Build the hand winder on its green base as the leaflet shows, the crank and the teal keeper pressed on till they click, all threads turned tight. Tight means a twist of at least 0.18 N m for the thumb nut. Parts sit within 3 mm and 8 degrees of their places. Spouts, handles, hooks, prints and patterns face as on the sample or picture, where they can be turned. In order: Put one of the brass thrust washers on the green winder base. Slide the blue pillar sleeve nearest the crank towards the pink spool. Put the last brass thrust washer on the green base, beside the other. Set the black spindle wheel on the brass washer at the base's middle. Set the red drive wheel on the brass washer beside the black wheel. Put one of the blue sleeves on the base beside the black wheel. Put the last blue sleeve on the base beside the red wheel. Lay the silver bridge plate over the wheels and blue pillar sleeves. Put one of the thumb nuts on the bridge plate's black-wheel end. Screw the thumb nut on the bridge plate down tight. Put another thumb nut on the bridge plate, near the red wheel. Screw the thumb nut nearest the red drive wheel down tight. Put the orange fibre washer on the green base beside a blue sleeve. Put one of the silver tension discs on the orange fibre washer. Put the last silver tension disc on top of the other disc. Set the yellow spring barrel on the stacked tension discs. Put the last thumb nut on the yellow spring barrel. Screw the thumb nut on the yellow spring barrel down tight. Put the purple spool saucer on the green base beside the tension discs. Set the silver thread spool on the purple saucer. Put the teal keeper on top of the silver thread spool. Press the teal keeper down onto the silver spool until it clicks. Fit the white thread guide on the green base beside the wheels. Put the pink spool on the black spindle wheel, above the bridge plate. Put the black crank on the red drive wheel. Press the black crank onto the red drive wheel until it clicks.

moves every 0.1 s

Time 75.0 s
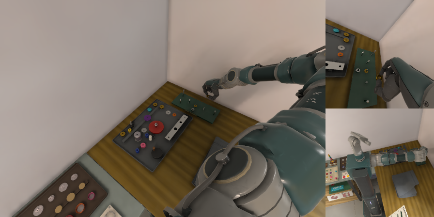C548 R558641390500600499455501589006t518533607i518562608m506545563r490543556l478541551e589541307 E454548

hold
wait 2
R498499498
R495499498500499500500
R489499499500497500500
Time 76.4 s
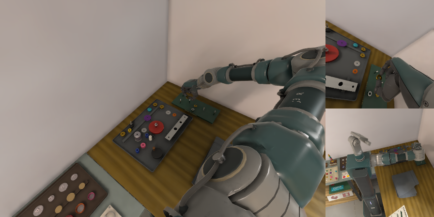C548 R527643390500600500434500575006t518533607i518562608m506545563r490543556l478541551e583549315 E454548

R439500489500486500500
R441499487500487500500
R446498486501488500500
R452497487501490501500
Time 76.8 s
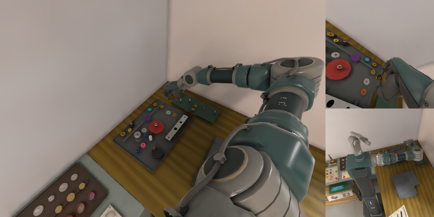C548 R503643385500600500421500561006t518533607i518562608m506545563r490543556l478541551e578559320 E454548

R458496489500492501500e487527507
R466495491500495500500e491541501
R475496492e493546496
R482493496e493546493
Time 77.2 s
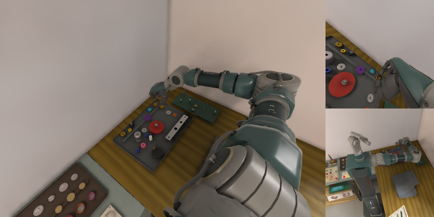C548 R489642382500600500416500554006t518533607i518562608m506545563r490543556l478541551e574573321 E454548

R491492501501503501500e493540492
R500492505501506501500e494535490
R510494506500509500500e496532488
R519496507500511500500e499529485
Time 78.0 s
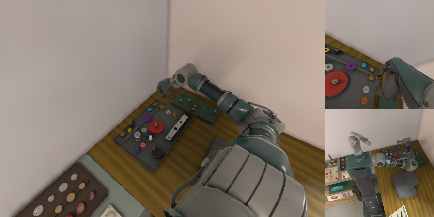C548 R499639387499600499432500573006t518533607i518562608m506545563r490543556l478541551e573598310 E454548

R533501503500512499500e503516483
R532502502500512499500e503514484
R530502501500511499500e503512485
R527502499500509500500e503510486
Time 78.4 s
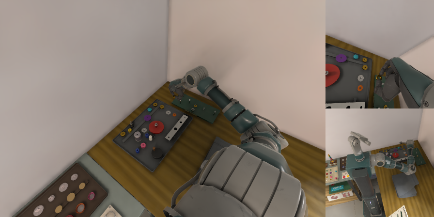C548 R515641389499600500447500585006t518533607i518562608m506545563r490543556l478541551e575604302 E454548

R523501499500507500500e502508489
R518500499501506499500e502506492
R512500498500504499500e501504495
hold
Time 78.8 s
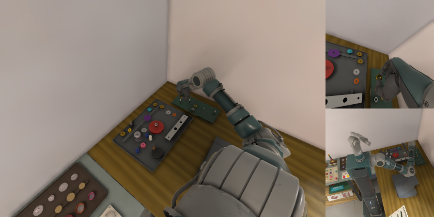C548 R523641389500600500455500589006t518533607i518562608m506545563r490543556l478541551e575607298 E454548

R501500499
hold
R500499499
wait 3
R500499498
R501499498
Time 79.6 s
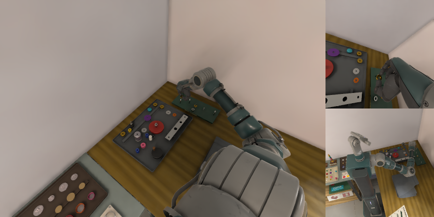C548 R523641389500600500455500589006t518533607i518562608m506545563r490543556l478541551e575607298 E454548

hold
hold
hold
R514499500
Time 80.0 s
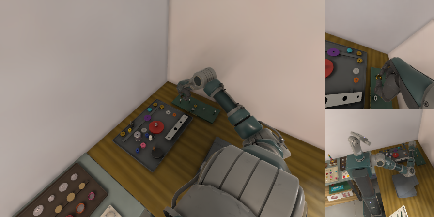C548 R524641389500600500455500589006t518533607i518562608m506545563r490543556l478541551e576607298 E454548

R529499500
R543500500501500500500
R548501500
R547504501
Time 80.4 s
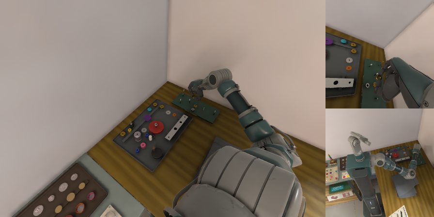C548 R539642390500600500455500589006t518533607i518562608m506545563r490543556l478541551e580606293 E454548

R541505501
R533508501
R526510500
R519512500
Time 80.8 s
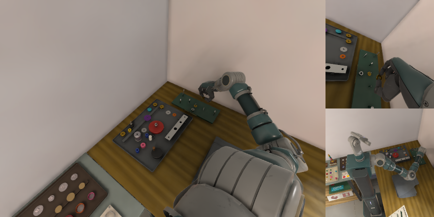C548 R555646390500600500455500589006t518533607i518562608m506545563r490543556l478541551e582606290 E454548

R514512500
R508514500
R504516499
R502522499
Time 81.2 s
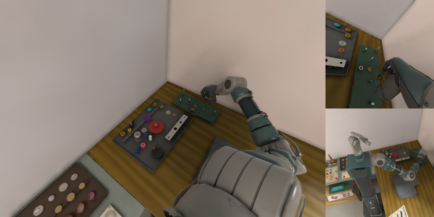C548 R558651390500600500455500589006t518533607i518562608m506545563r490543556l478541551e581607289 E454548

R501527500
R500526499
R499519499
R499509499
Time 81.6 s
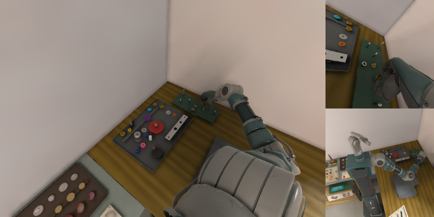C548 R559662390500600500455500589006t518533607i518562608m506545563r490543556l478541551e579610289 E454548

hold
hold
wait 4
R500504499
R500508500
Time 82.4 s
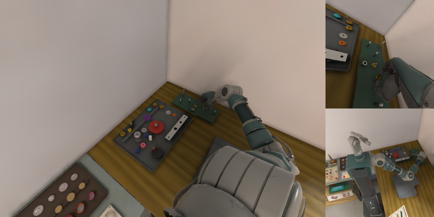C548 R559664390500600500455500589006t518533607i518562608m506545563r490543556l478541551e578611289 E454548

R500508500
R500505501
R500504500
R500503499
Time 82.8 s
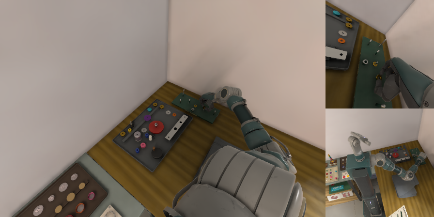C548 R559666391500600500455500589006t518533607i518562608m506545563r490543556l478541551e577612289 E454548

hold
hold
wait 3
R499504499
R499508499
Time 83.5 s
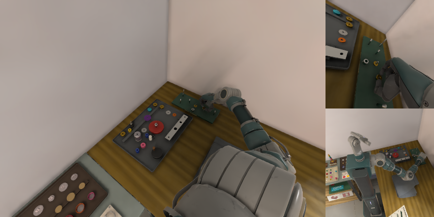C548 R559668391500600500455500589006t518533607i518562608m506545563r490543556l478541551e577612289 E454548

R500510499
R500509499
R500505499
hold
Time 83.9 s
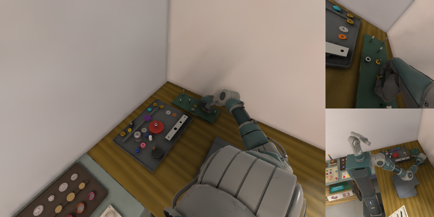C548 R559671391500600500455500589006t518533607i518562608m506545563r490543556l478541551e576613289 E454548

hold
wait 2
Rt501506497i501495498
Rt500500499i500499500
Rt500499500i500501500
